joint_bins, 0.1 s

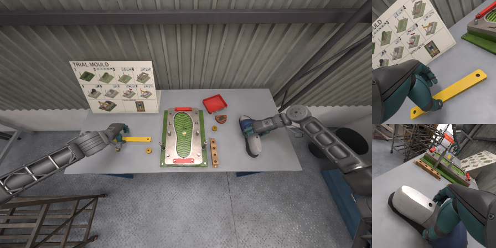R joints 39 65 -50 84 109 -74 -84, 481 -375 25, -1 0 -100, 1 100 0, 66, tips 15 6 124, 24 87 126, 7 87 125, -10 40 65. L joints 42 79 -68 124 35 -53 62, 468 329 43, 0 0 -100, -100 -2 0, 42, tips 15 -19 124, 23 -75 126, 6 -76 125, -10 -40 66. Torso joints 341. Base. Head 0 63. Camera 223 0 673, 45 0 -89, 0 -100 0

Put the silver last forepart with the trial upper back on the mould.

128 128 128 128 128 128 128 161 128 133 128 128 125 127 128 124 128 128 128 128 128 128 128 128 128 128 128 110 128 128 128 128 128 128 128 128 128 128 128 128 128 128 128 128 128 128
